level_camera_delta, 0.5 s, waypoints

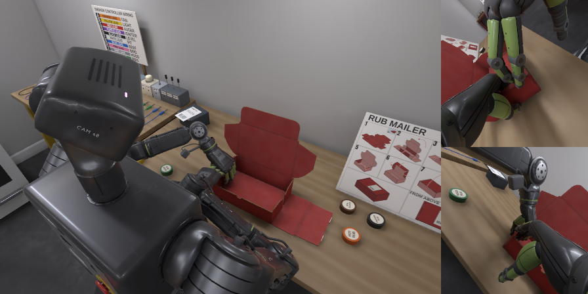R -86 718 637, 6 98 21, 26 -21 94, 96, tips 15 -12 123, 21 106 124, 4 108 123, -12 107 122, -28 104 102. L -35 775 731, 2 100 3, -80 0 60, 4, tips 16 -37 124, 21 -57 125, 4 -56 124, -12 -57 121, -27 -57 109. Base. Camera 797, -4 64 77, 100 6 0

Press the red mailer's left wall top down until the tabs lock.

R501515499495500501500t500500500i500500500m500495503r500501500 L500500499500500500496t501488496i499506498m500508496r500500500l500500500 B500500500
